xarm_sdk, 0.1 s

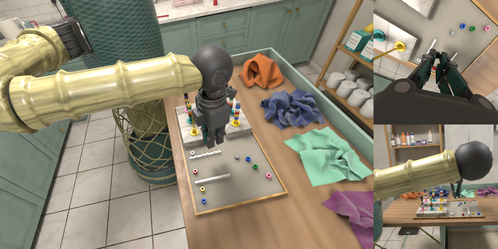R 649 102 942, 1 1 -100, 100 -1 1, 12. Camera 933 -65 1383, -63 21 -75, 43 90 -11
arm.set_servo_cartesian([648.8, 102.4, 942.2, 179.2, -0.4, 89.4])
arm.set_gripper_position(90)

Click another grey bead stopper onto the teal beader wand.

arm.set_servo_cartesian([608.0, 99.7, 970.1, 179.7, 0.1, 95.0])
arm.set_gripper_position(0)
